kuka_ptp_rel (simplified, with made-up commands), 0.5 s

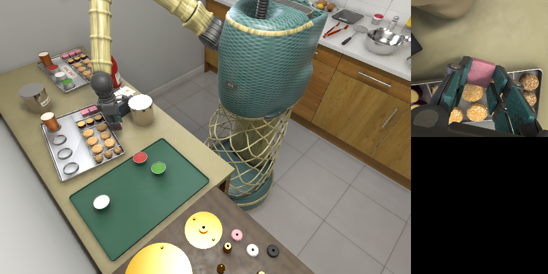R joints 141 35 11 119 119 39 -102, 631 -328 83, 0 1 -100, 60 80 1, 35. Torso joints 609. Base. Camera 978 536 938, -50 -44 -74, -68 73 2

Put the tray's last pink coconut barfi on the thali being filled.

PTP_REL {A1 -0.04, A2 9.69, A3 -1.28, A4 -8.86, A5 -0.91, A6 7.55, A7 -20.89}
GRIP(34.8)
